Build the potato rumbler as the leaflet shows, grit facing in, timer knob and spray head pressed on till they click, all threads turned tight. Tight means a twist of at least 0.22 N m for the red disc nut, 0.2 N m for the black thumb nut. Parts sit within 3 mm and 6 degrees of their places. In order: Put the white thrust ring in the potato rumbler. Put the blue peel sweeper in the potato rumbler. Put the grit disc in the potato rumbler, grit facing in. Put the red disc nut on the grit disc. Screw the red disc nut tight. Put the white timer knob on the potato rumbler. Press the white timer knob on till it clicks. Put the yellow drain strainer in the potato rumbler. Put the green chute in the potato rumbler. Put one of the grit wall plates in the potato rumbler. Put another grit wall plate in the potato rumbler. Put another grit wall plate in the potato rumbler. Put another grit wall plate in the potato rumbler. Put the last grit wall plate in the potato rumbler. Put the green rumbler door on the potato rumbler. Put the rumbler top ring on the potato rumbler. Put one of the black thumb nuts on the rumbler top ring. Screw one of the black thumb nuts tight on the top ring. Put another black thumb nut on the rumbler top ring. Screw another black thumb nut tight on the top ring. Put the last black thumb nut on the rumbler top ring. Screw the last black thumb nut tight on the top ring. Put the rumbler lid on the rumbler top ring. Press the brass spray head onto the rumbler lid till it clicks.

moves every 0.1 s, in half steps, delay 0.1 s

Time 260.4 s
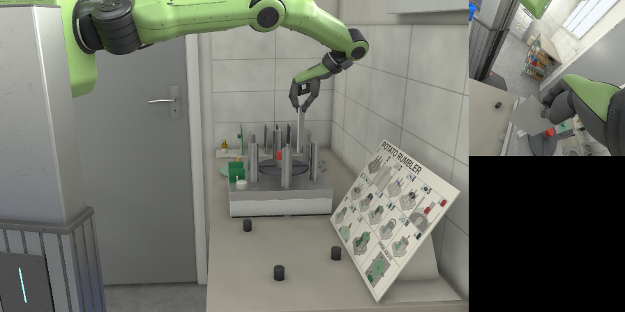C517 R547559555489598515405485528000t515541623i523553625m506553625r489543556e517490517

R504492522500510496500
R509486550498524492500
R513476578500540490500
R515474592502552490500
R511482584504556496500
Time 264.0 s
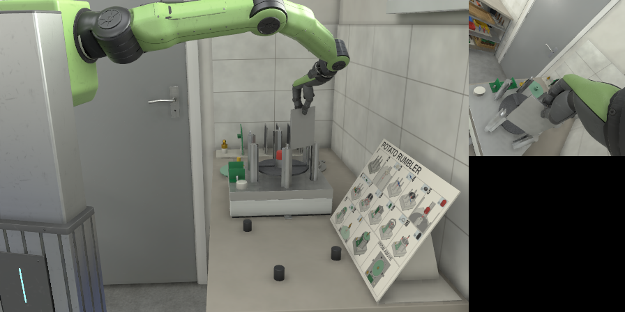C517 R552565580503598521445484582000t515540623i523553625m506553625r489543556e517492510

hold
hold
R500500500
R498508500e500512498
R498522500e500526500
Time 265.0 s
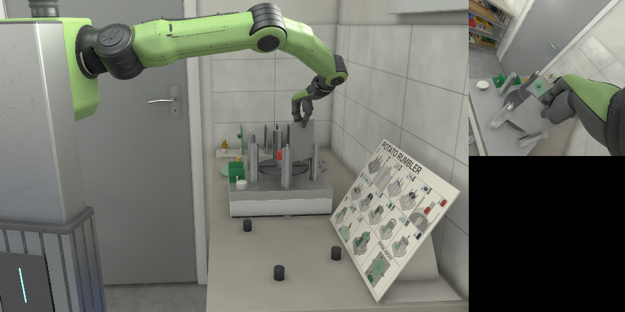C517 R552577580503598521445484582000t515540623i523553625m506553625r489543556e517502510

R500546502t508548466i493470481e500546498
R500546502e500546500
R500546500e500546498
R500544500e500546500
R500542500e500546500
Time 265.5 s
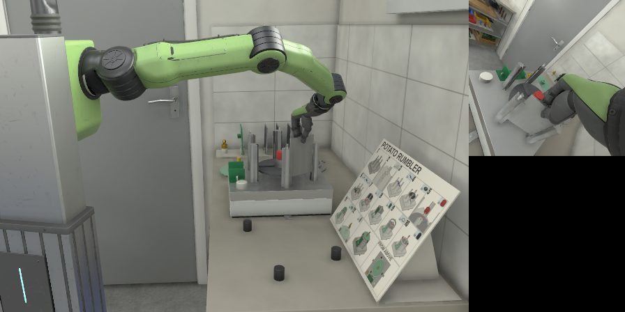C517 R552591580503598521445485582000t515540623i523553625m506553625r489543556e517517510

R500536500e500544500
R500522500e500532500
hold
hold
R498498498
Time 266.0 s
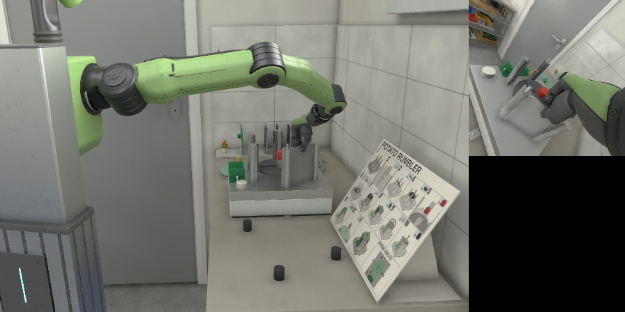C517 R552596580503598521445484582000t515540623i523553625m506553625r489543556e517523510

hold
hold
R500502498t504535481i495479489m498481488
Rt501509497i499495498m500495498
Rt500499500i500501500m500501500
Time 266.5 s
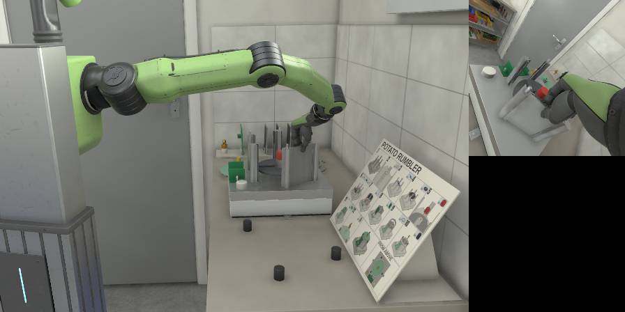C517 R552596580503598520445484582000t515540624i524553625m506553625r489543556e517523510

Rt500498500i500502500m500502500
Rt500497499i500503499m499503499
Rt500495500i500504500m500505500r500500501
R498498500t500495501i500506500m500506500r500499505
Rt500496501r501497506
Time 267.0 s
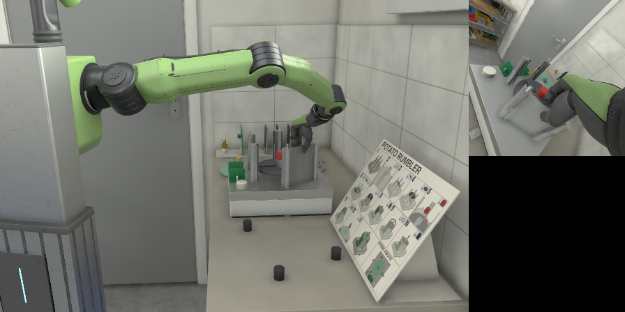C517 R552596580503598521445484582009t515535624i524559625m506559625r489543556e517523510

Ri500502500m500502500r501498507
Rr501499505
R500496500r500500504
R500486500500498502500
R500472500500498504500
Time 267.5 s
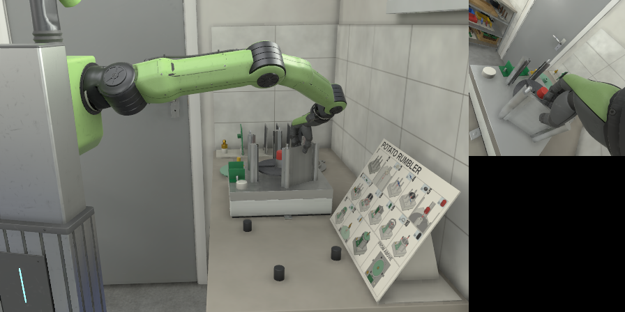C517 R552595580502598521445484582015t515532624i524562625m506562625r490540566e517523510

R500456500500496506500
R500448500500496506500
R500454500500496506500
R500468500
R500484500
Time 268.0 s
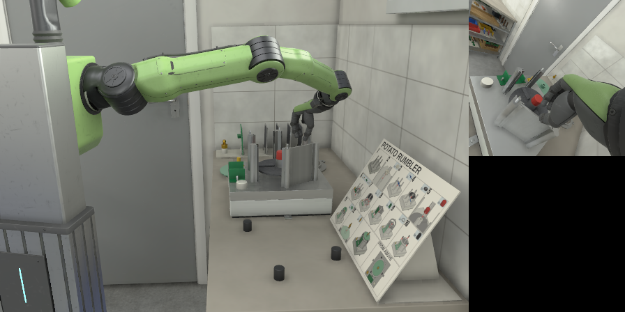C517 R552585580497598521443481580015t515532624i524562625m506562625r490540566e516520511

hold
hold
R496500484502486498500t500498500i500502500m500501500
R494500466504472496500t500496500i500504500m500503500
R491498444510456494500
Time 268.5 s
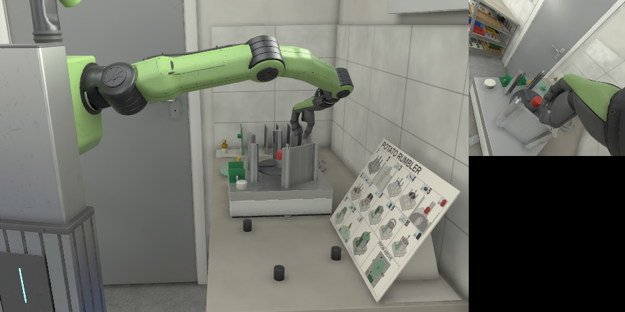C517 R552583577496598522435481574018t515531624i524563625m506563625r490540566e516520512

R487496430514444494500i500502500
R481494424518438496500
R477492426520436498500
R475488428524436500500
R473488434524440504500
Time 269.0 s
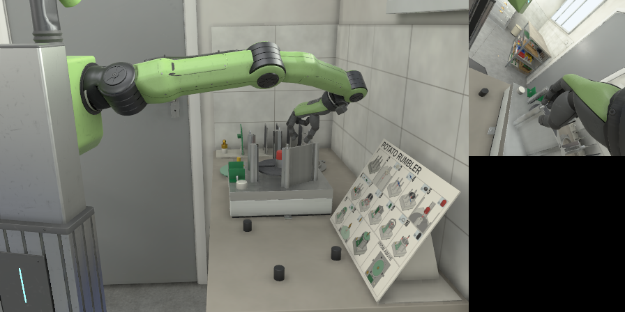C517 R547582559485593534407475526022t515529624i524565625m506565625r490540566e517524511

R475488446520452506500
R481490462516464506500
R490494480510480504500
hold
hold
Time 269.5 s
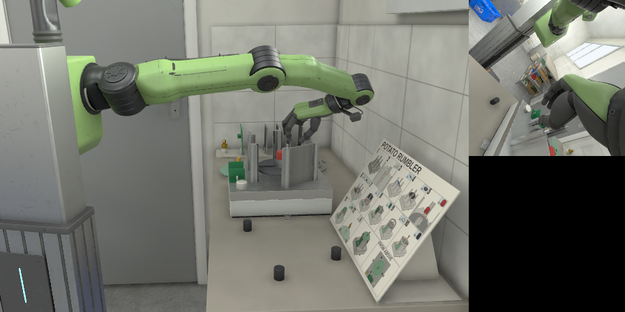C517 R543579551472587540405470497022t515528624i524565625m506565625r490540566e517526511

hold
R498498500 B503500501
B510500504
R500500502 B522500510
B534501517
B544501523
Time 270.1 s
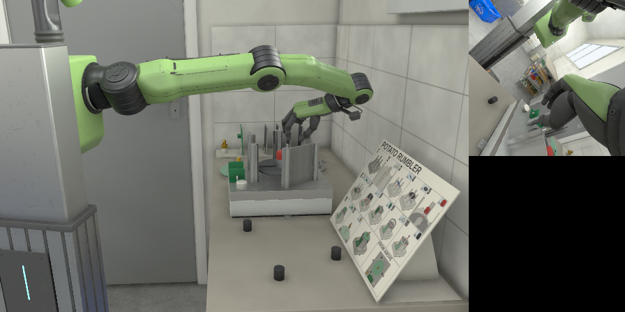C517 R543579558471587539405470496022t515528624i524565625m506565625r490540566e518526522

R498502510 B553501526
B560502528
B564502531
B568502532
B569502531
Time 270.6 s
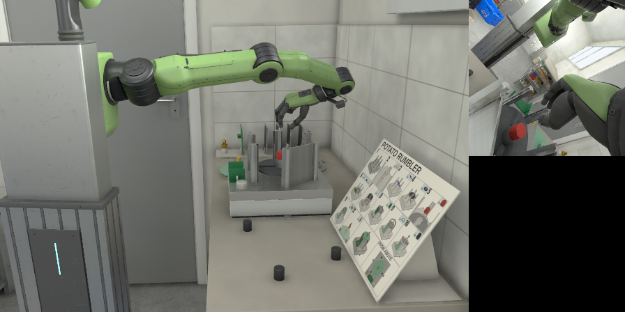C517 R541579604467587536406470486022t515528624i524565625m506565625r490540566e520526566

B568502532
B564502530
B559502527
B552501523
B542501518
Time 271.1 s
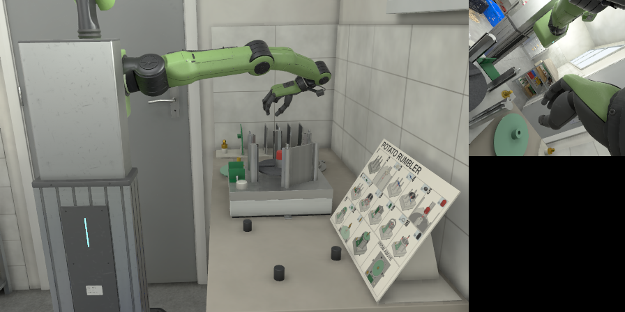C517 R532580654463588531408470476022t515528624i524565625m506565625r490540566e516526612

R502498494 B532501515
B521501511
B510500503
B506500499
B513500497
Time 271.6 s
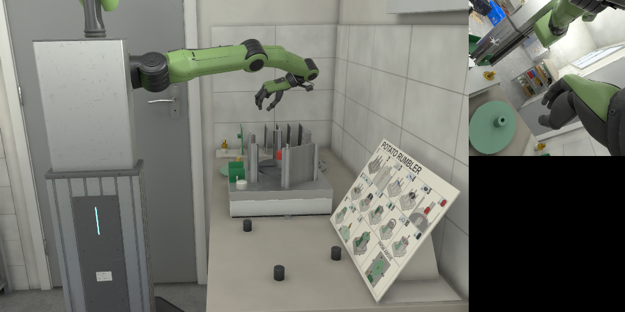C517 R529580671462588530409470472022t515528624i524565625m506565625r490540566e514526626

B526500495
R498502510 B538500493
B548500491
B555500490
B562500488
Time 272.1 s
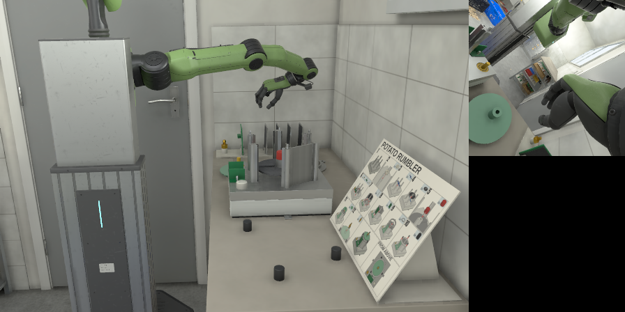C517 R529579686463587531408470474022t515528624i524565625m506565625r490540566e514526644

B566499488
B569499487
B570499488
B568500490
B564500490
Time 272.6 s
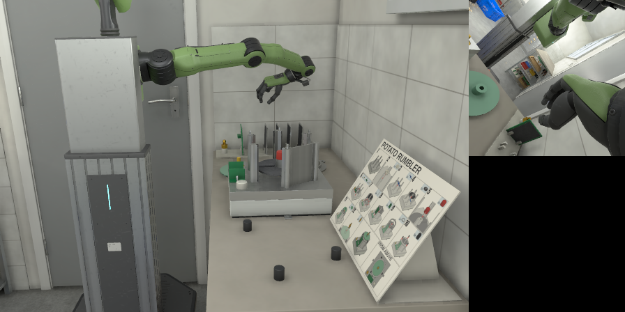C517 R532579715464587533407470478022t515528624i524565625m506565625r490540566e515526674

B558500490
B551499489
B542500492
B532500495
B521500497
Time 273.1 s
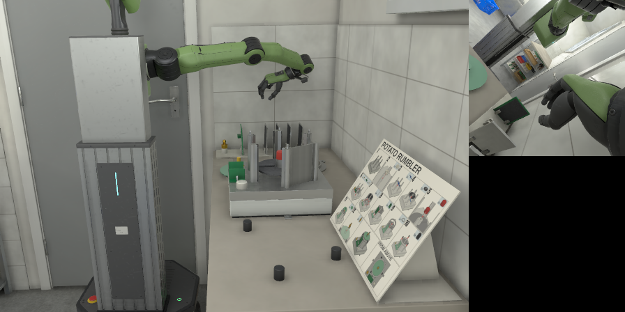C517 R535580736465588534407470481022t515528624i524565625m506565625r490540566e516526692

B509500498
hold
hold
hold
hold
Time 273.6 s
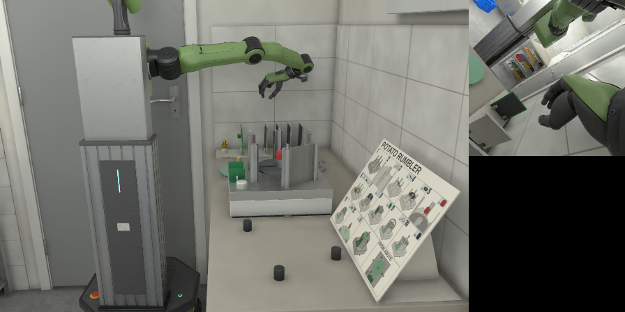C517 R536579739465587534406470482022t515528624i524565625m506565625r490540566e517526697

R500518502500502498500 B500500500
R500536498500506498500
R500560496500508496500
R500576496502510494500
R498586494502512492500
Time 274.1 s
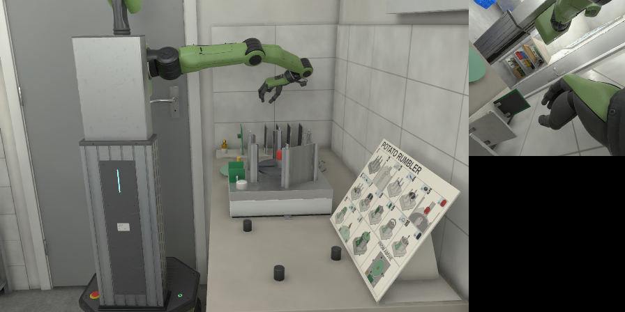C517 R536588739469588535405472486022t515528624i524565625m506565625r490540566e518529695

R498582492502512492500
R498566490500510492500
R498548492500508494500
R498526496
hold
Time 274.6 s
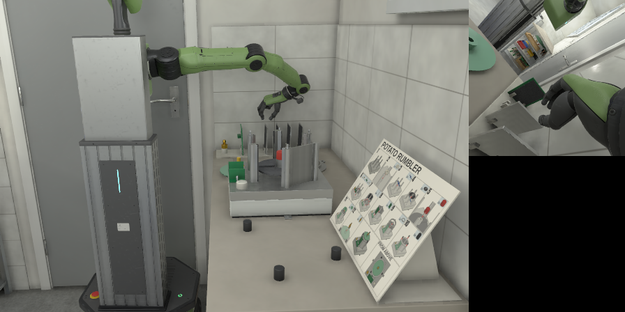C517 R535606738477589539403478494022t515528624i524565625m506565625r490540566e519533691

hold
hold
hold
R500508500500500498500
R498520500500502496500
R498532500502504494500
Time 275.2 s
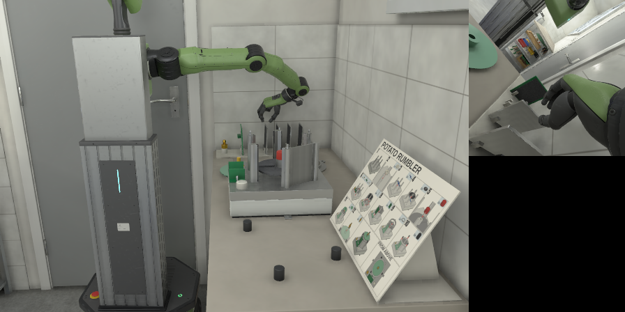C517 R535608738479590539402479494022t515528624i524565625m506565625r490540566e519534691

R498540500502506492500
R498538500502504492500
R498528500502502494500
R500514500500502496500
hold
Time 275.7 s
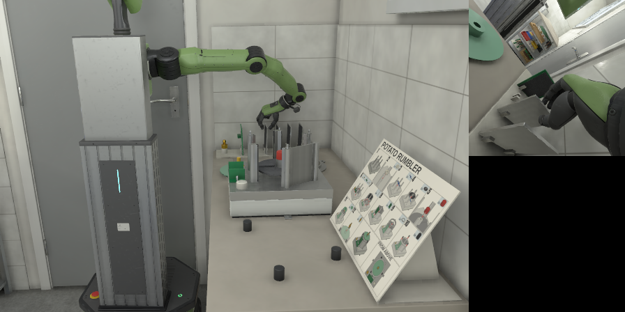C517 R535616738485590541401485497022t515528624i524565625m506565625r490540566e519535689

hold
Rt500505500i500496500m500496500
Ri500495500m500495500
Rt500505500i500495500m500495500
Rt500504500i500495500m500495500
Rt500504500i500495500m500495500
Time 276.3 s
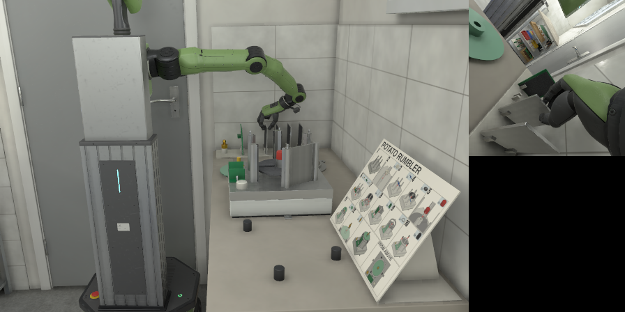C517 R535616738486590540401485498012t515533624i524560625m506560625r490540566e519535689

Rt500504500i500495500m500495500
Rt500504500i500495500m500494500
Rt500504500i500495500m500499500
Rt500510497i499495498m499495497
Rt504532484i496486493m498485491r500500498
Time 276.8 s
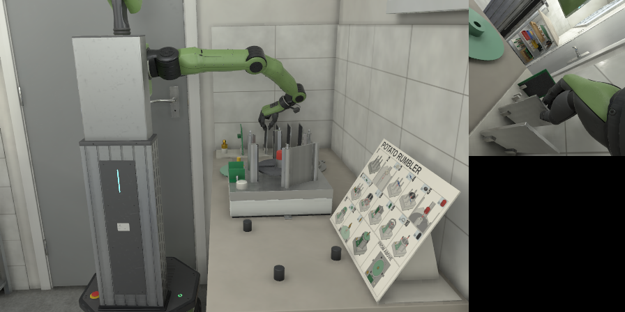C517 R535616738486590540401485498003t515537625i524554626m507555626r490540566e519535689

Rt508547467i494476486m498475484r500500497
Rt510550461i493473484m499473481
Ri494472483m502472480r500500497
Rm499472480r500500497
Rt509548462
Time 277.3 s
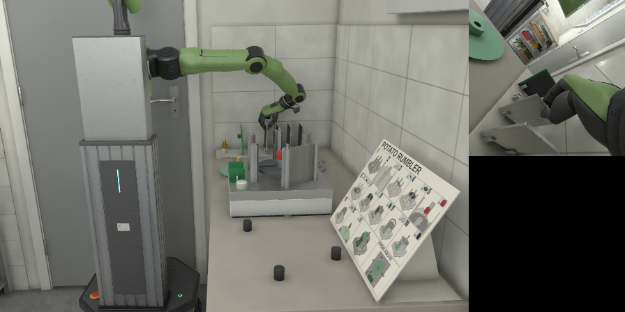C517 R535616738485590540401485498000t516541623i524554625m506554625r490540562e519535689

Rr500500497
hold
R500498500
R500488500r500501498e500490500
R500472500e500474500
R500458500e500460500
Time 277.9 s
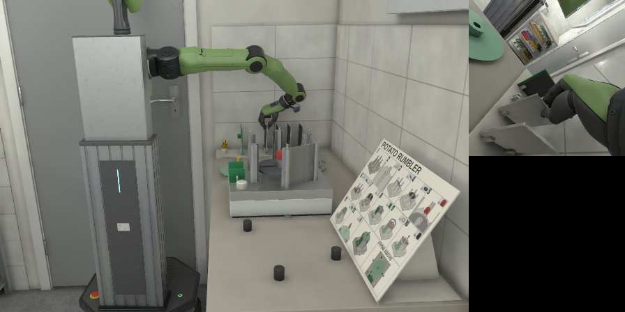C517 R535614738485590540401485498000t516541623i524554625m506554625r490541557e519533689

R498452500t508548463r500501499e500456500
R498454500e500456498
R498468500e500468498
Rr500501499
hold
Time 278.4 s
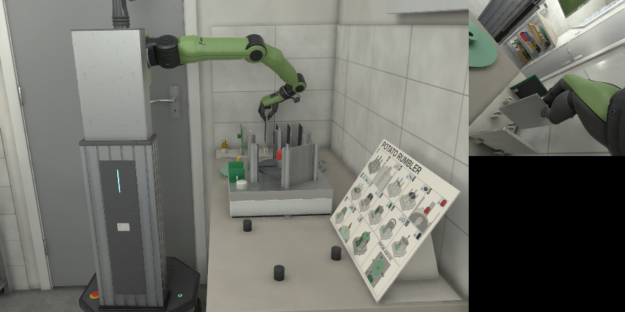C517 R535605738485590540401485498000t516541623i524554625m506554625r490542556e519523689

R502500500
hold
hold
R498496500
R500490500e500492500
R500478500e500480500
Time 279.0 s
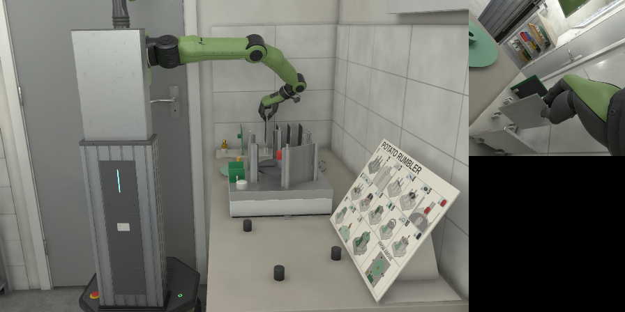C517 R535605738485590540401485498000t516541623i524554625m506554625r490543556e519523689

R498466500e500468500
R498456500e500460500
R498446498e500456500
R498440498e500452500
R498444500e500452500
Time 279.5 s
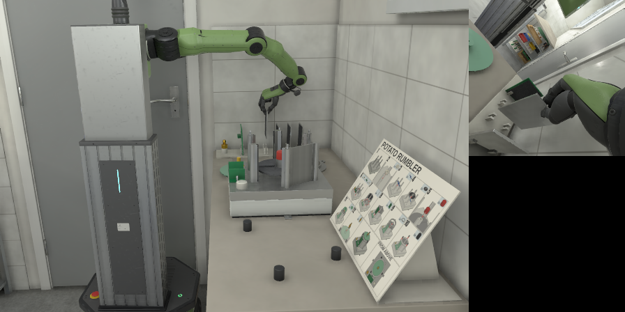C517 R536596738485590540401485498000t516541623i524554625m506554625r490543556e519515689

R498450500e500454500
R498450498e500454500
R498450498e500454500
R498452498e500454500
R496452498e500454500
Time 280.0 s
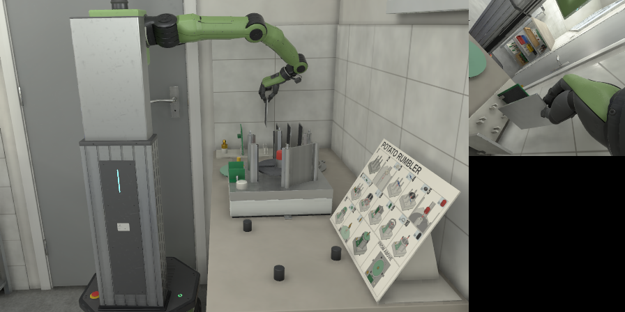C517 R536581738485590540401484497000t516541623i524554625m506554625r490543556e519500689

R496450498e500454500
R498448498e500454500
R498450498e500454500
R498450498e500454500
R496452498e500454500
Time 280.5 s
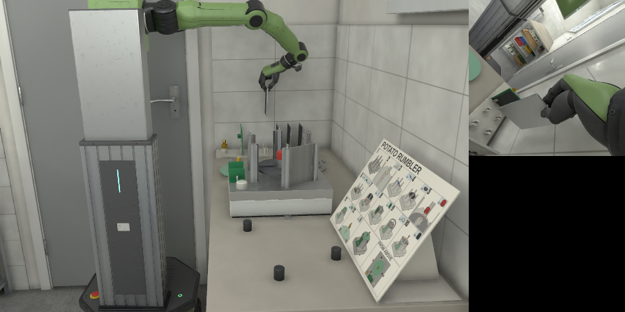C517 R536570738484590540401484497000t516541623i524554625m506554625r490543556e519490689

R498456500e500456498
R498464500e500458498
R498476498e500472498
hold
hold
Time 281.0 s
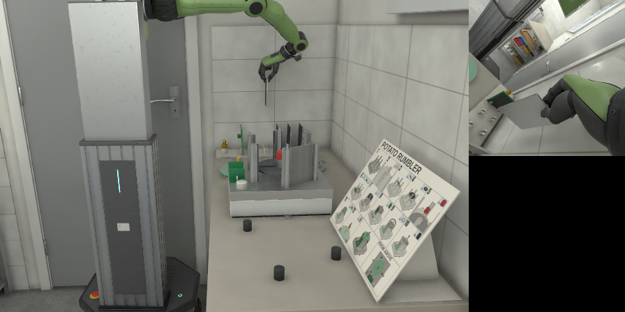C517 R535560738486590540401485498000t516541623i524554625m506554625r490543556e519479689

hold
R500496502
Rt507548464
R500496498500498500500
R514488482502486496500
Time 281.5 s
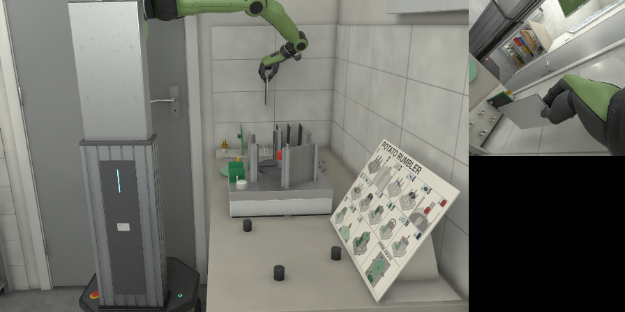C517 R535560738485590540401485498000t515541623i524554625m506554625r490543556e519479689

R524480470502474494500
R520484476500478494500
hold
hold
hold
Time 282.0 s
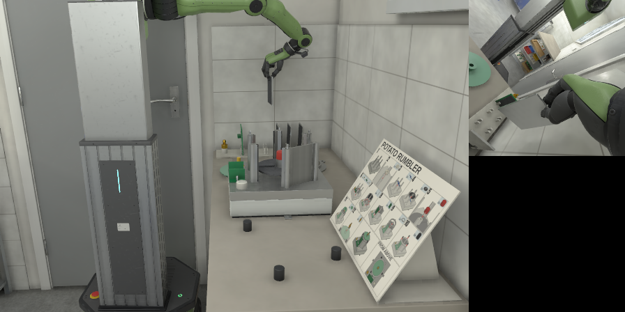C517 R539558733483591539402488484000t515541623i524554625m506554625r490543556e518479692

hold
hold
B496500496
B488500488
B478500479
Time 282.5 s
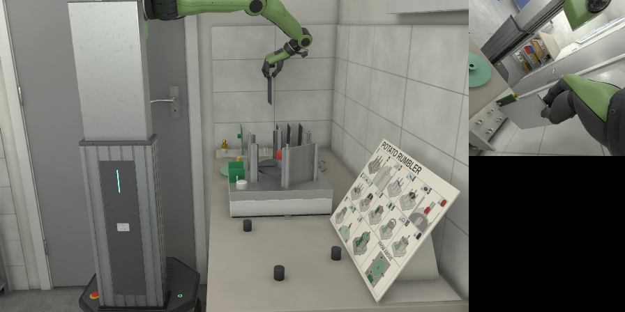C517 R539558732483591538402488485000t515541623i524554625m506554625r490543556e518478692

R500496488 B469501470
B461501462
R500496490 B453502456
B447502451
B440503444
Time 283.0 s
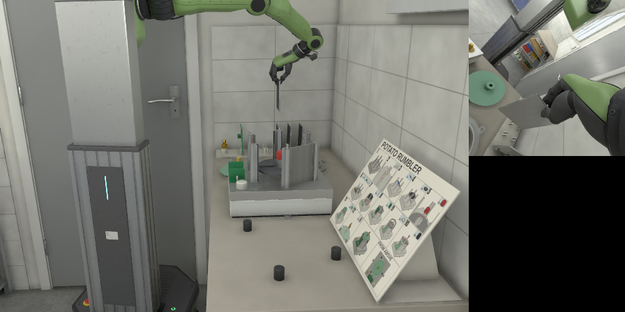C517 R546558687489591541401488500000t515541623i524554625m506554625r490543556e519479649

R498496496 B436504439
B432504435
B429504434
B427504433
R496496502500502500500 B427505431
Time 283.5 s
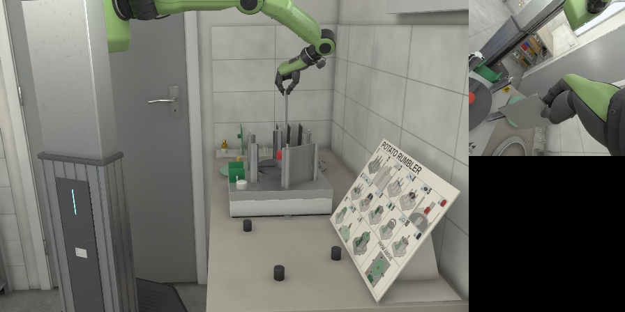C517 R543558614499591542403488523000t515541623i524554625m506554625r490543556e508479585

B428505432
B430505435
B433504439
B438504443
B443503448
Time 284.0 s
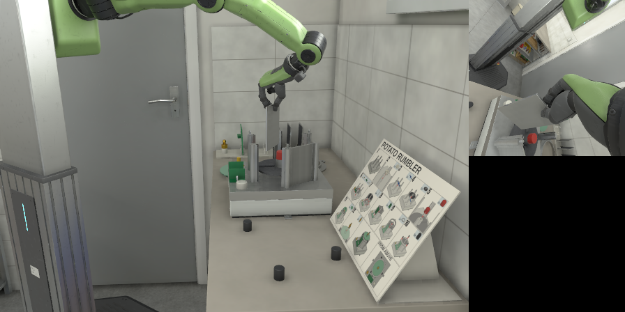C517 R521557543509591542412488546000t515541623i524554625m506554625r490543556e481479523

B449503453
B456502460
Rt507547465i493471482 B464502467
R502500506 B472501475
B481501483
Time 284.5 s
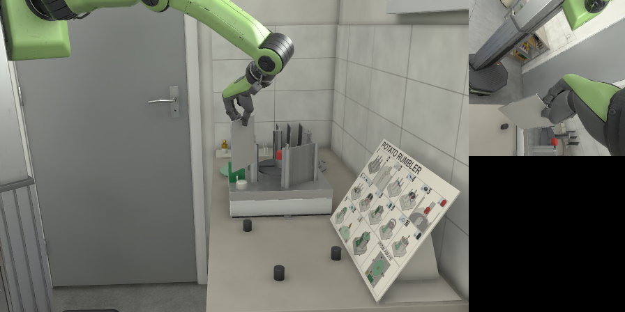C517 R502557506515590540419488557000t515541623i524553625m506554625r490543556e461479494

R504500510498498500500 B491501492
hold
hold
R502500502500500500500
R498498498
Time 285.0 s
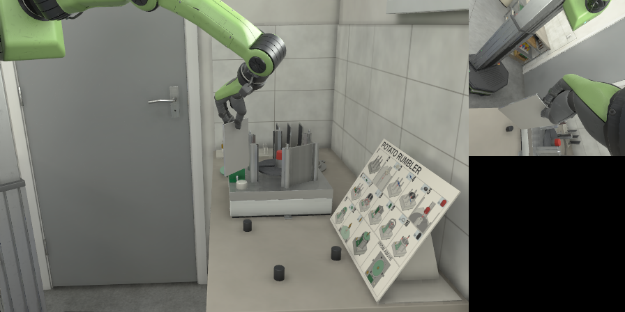C517 R499558503515591539419488558000t515541623i523554625m506554625r490543556e456478488

hold
hold
hold
hold
R510504522498508500500 B500500500
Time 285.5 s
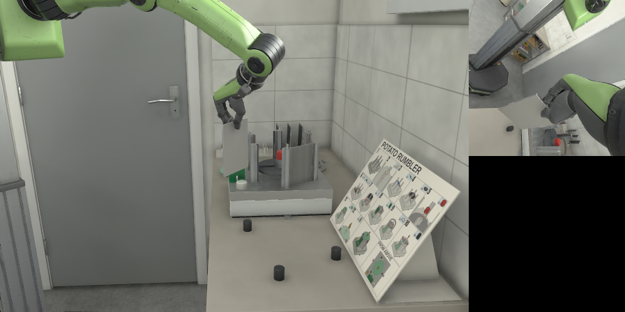C517 R499557502516591539420488558000t515541623i523554625m506554625r490543556e455478487

R523508546496520498500
R535508576496532498500
R545502597496542498500
R547494611498546500500
R548484613498548500500
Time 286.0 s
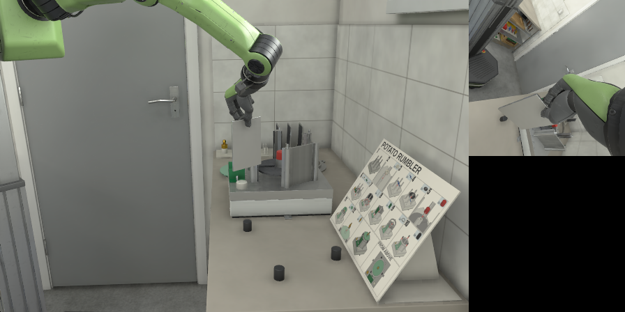C517 R508559521526592530440491579000t515541623i523554625m506554625r490543556e456475488

R547472611496550502500
R547464609494554502500
R547458611490558502500
R543454609490562500500
R539450611492566498500
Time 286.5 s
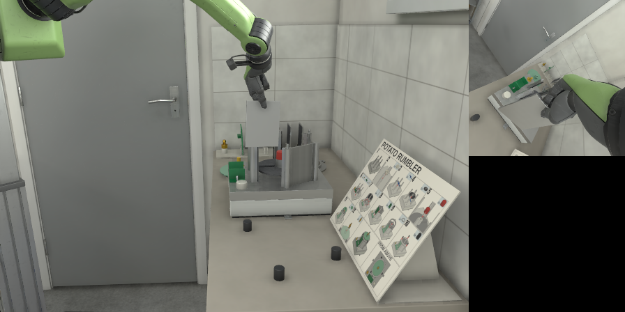C517 R521550549534594508485497599000t515541623i523554625m506554625r490543556e459462496

R533448610496566494500
R521444610504564490500
R511444606512560488500
R503452588514548488500
R497464562514532488500
